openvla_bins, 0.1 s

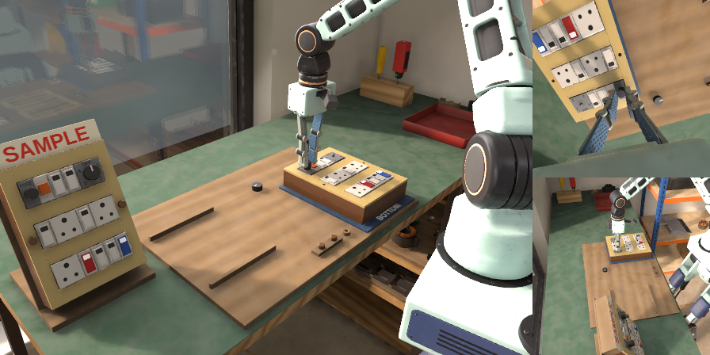R 101 -51 1133, -1 87 49, -77 31 -57, 17. Base. Camera 611, 2 -87 -49

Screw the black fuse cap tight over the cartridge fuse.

128 129 128 128 130 130 22 128 128 128
